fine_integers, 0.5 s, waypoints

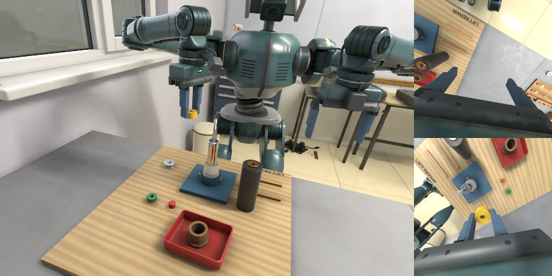R 480 -227 243, 0 0 -100, 84 -54 0, 33. L 510 132 230, 0 0 -100, 0 100 0, 110. Base. Camera 1045 -143 456, -89 -6 -45, -10 99 7
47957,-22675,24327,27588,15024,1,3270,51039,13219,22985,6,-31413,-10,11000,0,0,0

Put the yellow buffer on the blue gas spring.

47619,-16050,25440,27904,14500,-115,8,51042,13219,22998,2,-31445,-44,11000,-21,-13,-2
